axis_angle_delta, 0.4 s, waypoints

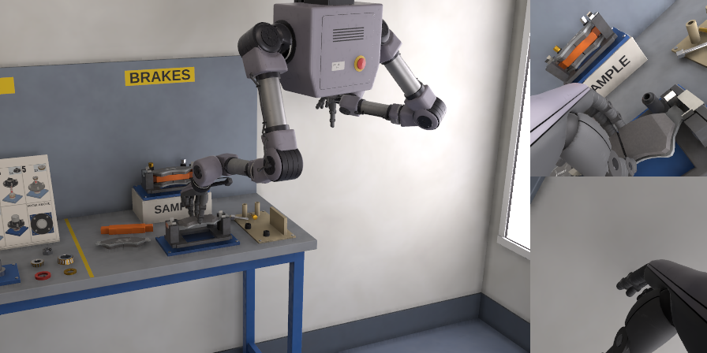R 418 -400 1178, 42 -11 -90, 87 -22 43, 96, tips 15 -12 123, 26 105 124, 5 106 125, -16 106 122, -40 102 103. L 300 280 944, 1 8 -100, -97 25 1, 36, tips 15 -21 124, 23 -72 125, 5 -72 125, -12 -43 56, -28 -40 51. Base. Camera -1528 1432 1783, 75 -59 -31, -62 -79 1

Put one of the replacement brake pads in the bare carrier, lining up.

right position: 0.0 0.0 0.0; thumb: 0.0 0.0 0.0
left position: 0.1 0.0 -3.7; rotation: 0.97 -0.24 0.01 1.3; gripper: 2.2; thumb: 0.3 -3.1 -1.0; index: -0.1 1.6 -0.5; middle: 0.0 1.6 -0.6; ring: 0.0 0.0 0.0; little: 0.0 0.0 0.0
base: 0.0 0.0 0.0
